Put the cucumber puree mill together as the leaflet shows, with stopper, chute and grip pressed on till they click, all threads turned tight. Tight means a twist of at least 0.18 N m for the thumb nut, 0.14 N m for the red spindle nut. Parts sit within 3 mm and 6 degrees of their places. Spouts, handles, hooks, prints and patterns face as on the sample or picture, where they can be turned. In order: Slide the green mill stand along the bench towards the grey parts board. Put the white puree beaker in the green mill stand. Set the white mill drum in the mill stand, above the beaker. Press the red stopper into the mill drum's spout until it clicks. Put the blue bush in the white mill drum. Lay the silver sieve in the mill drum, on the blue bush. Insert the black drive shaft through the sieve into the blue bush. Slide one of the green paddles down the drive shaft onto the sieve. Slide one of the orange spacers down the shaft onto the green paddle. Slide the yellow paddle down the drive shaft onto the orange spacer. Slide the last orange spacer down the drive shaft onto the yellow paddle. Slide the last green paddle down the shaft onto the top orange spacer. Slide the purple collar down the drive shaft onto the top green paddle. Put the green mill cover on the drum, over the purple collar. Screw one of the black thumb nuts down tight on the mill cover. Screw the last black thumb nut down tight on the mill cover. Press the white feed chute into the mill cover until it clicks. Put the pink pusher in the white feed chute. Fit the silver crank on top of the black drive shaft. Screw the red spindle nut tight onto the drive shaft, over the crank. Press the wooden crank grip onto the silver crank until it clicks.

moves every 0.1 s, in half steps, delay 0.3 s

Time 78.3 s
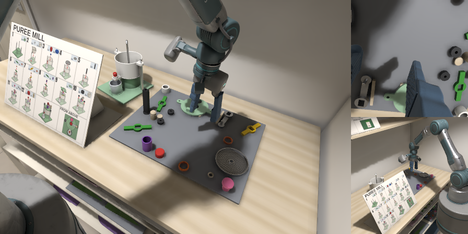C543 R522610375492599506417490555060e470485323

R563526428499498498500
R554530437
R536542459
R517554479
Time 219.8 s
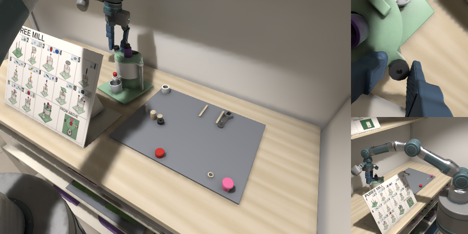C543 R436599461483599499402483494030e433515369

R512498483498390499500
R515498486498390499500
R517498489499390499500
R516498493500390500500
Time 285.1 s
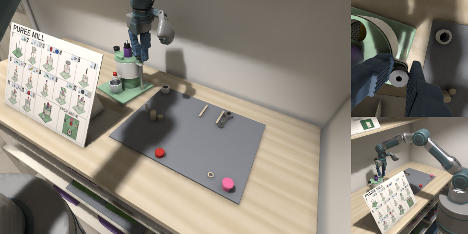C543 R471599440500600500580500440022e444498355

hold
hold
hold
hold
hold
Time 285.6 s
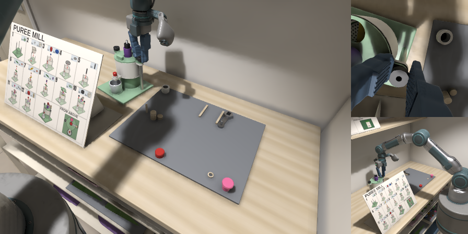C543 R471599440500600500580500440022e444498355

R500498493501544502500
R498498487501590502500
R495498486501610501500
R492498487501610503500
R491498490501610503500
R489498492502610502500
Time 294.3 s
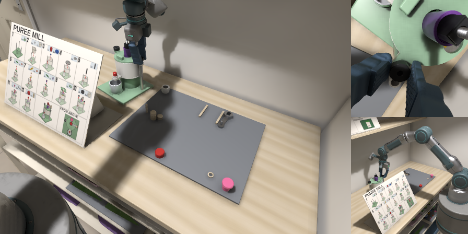C543 R469600443508599514544484588025e440492351

R503498483501620498500
R500498487501588498500
R499498492500540498500
hold
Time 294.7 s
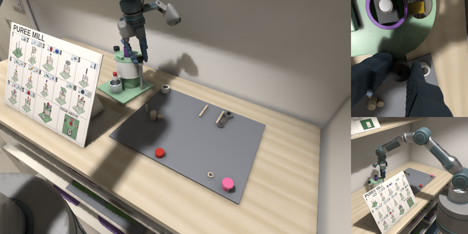C543 R471600440516599504595484525025e438495354

hold
R500498498500500500500
hold
hold
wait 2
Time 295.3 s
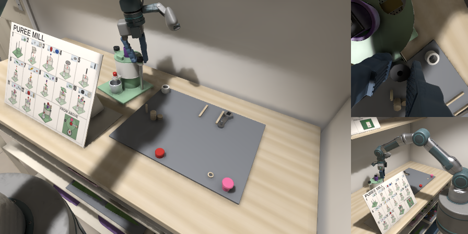C543 R471600440516599501598484508025e438496355

R500498498
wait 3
R500498498500500500510
R500498498500500500505
hold
hold
R500500498500482498500
R500496506502436498500
R498494510502398498500
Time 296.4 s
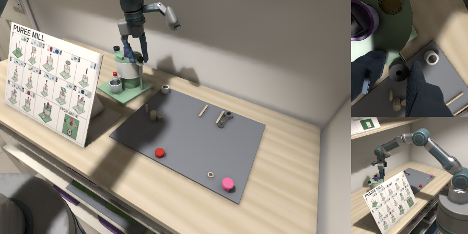C543 R471600440516599501598484508030e438496355

R495494509500382498500
R491496507500392500500
R492496505502422501500
R496498502501448501500
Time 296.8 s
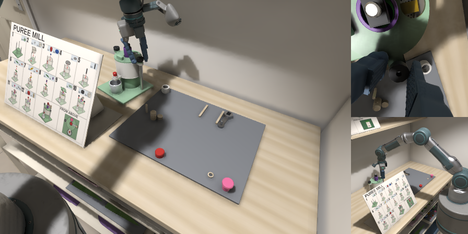C543 R471600442514599509581483556030e439493352

R496498498500460500500
R494498499502462499500
R495496499503464501500
R495496498500458500500
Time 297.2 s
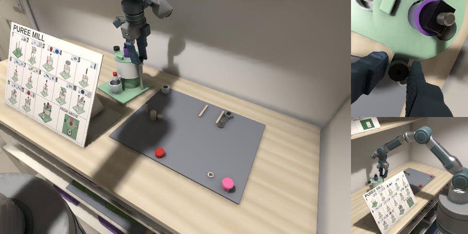C543 R469600443507599515540483590030e440492351

R492496497500430500500
R487498498500402500500
R487496494500386500500
R484498490500380500500
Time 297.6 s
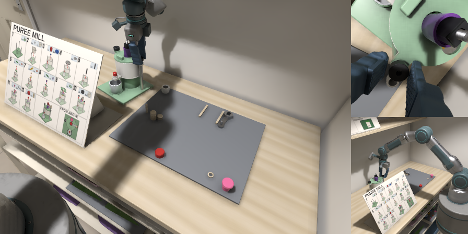C543 R468599444503599517510483598030e441492351

R487498486500378502500
R489496483499380502500
R494498482499380502500
R496498481500378500500
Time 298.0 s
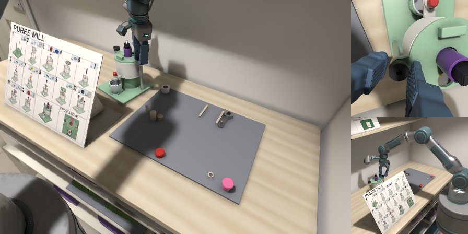C543 R465599443489599513433483573030e444495352

R500498480500378500500
R502496481500380500500
R507498480498380500500
R510498484498380499500
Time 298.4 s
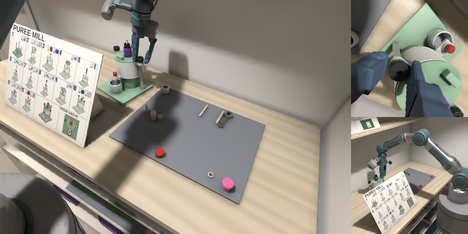C543 R463600439483599500402483493030e445500356

R514498487498380499500
R515498489498382499500
R512496493499408498500
R509496496499440498500
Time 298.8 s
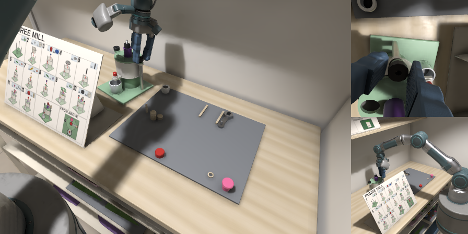C543 R465599436489599486443483419030e444503359

R507498496499458498500
R506498497500462500500
R506496497502462500500
R506496498502458500500
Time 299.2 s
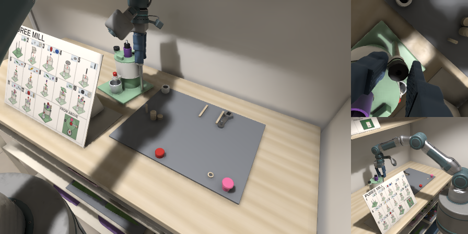C543 R467600436499598482500482402030e442504360

R510496498500430498500
R514498504500400498500
R510498509501384498500
R506500510500384500500
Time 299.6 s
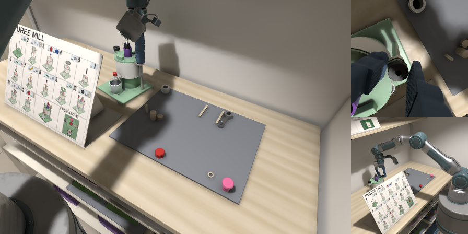C543 R469599436505599484531483406030e441502359

R502500507498424499500
R500500503502470499484
hold
hold
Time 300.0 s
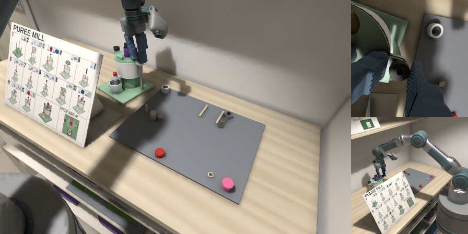C543 R471600438515599492589483458030e439499357

R499498498
hold
R499498498500502500500
hold
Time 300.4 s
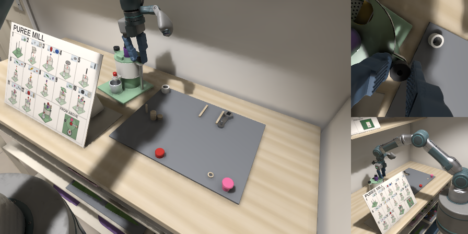C543 R471600438516599494591483463025e439498357

hold
R496498493500550500500
R493498488500600500500
R490498490500622500500
R489498491500624500500
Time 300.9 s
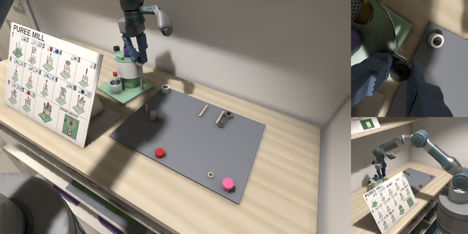C543 R470600438515598491586483452024e439499358

R488498494502624501500
R488498497501624502500
R488498500500624502500
R488498502500624500500
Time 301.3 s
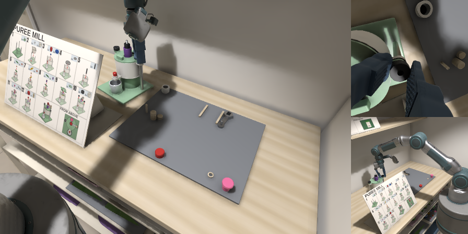C543 R468600436503598483517483403024e441503360

R491498504501622502500
R493498508501622502500
R495498509502624501500
R497498510501624503500
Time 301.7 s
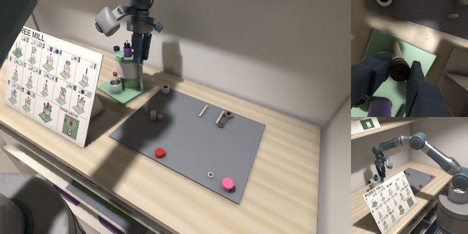C543 R465600437489599487435483426024e444504359

R502498509501624502500
R504498508500624502500
R507498507500624502500
R510498507501624502500
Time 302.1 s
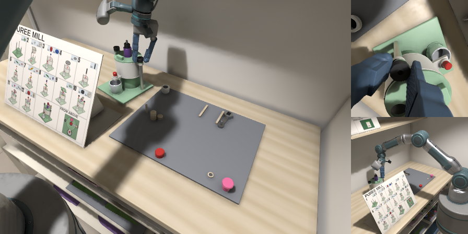C543 R464600440484599501401484505024e445499356

R511498504501624502500
R513498500503622503500
R513498498504620502500
R514498495502620501500
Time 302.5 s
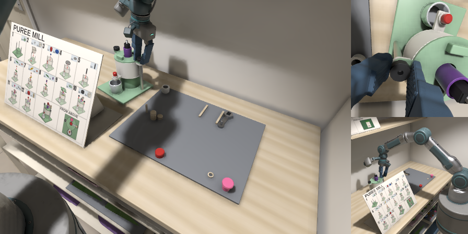C543 R465600443491599513442484580024e444494352

R512498493502618500500
R512498490504618501500
R510498487503618501500
R508498487502618499500
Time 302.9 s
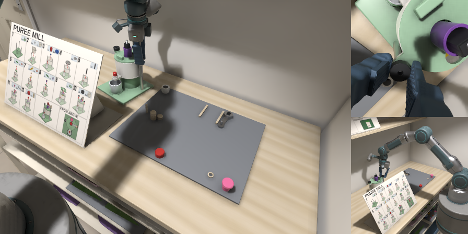C543 R468600443504599515523484596024e441492351

R507498484501618499500
R503500483501620498500
R503498486501588498500
R501498492500540498500
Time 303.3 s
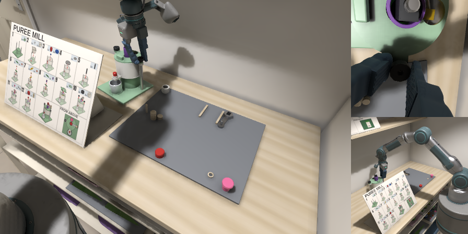C543 R471600441515599507588484545024e439493353

hold
hold
R498498498500500498510
R498498498500500498506
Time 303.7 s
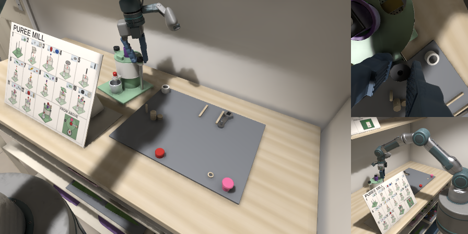C543 R471600440517599501598483508024e438495355

hold
hold
hold
R498500502500466500500
R499496508500416500500
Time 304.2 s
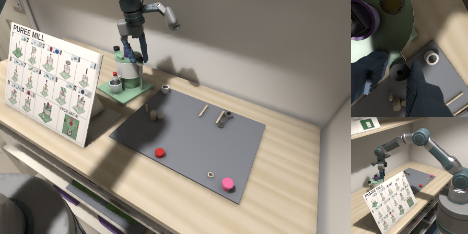C543 R471600440517599501598483508030e438495355

R496496510500386498500
R494496509500380498500
R493496506500404500500
R495496504502436501500
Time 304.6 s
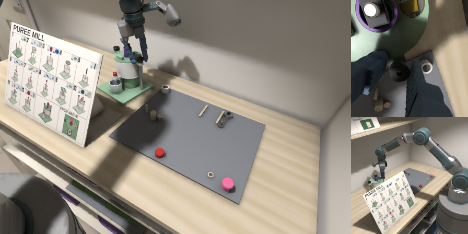C543 R470600442514599509582483555030e439493353

R496496501501456501500
R494496499502462499500
R494496499502462499500
R495498498500462500500
